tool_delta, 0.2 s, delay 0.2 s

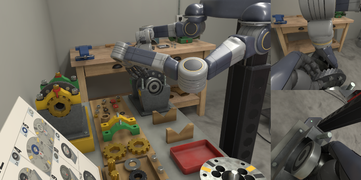R 33 404 1050, -44 87 -21, 85 48 21, 53, tips 21 12 127, 22 79 128, 2 83 127, -18 85 125, -31 96 107. L 34 331 982, 59 78 22, 29 6 -96, 10, tips 16 -31 124, 23 -56 122, 4 -56 121, -13 -55 118, -28 -52 107. Base. Camera 505, -2 39 92, 100 5 0

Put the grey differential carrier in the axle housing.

R500500500499501503502t500498501i500502500m500502500r500502500l500502499 L500500504500501499502t500502500i500498500m500498500r500498500l499499500 B500500500
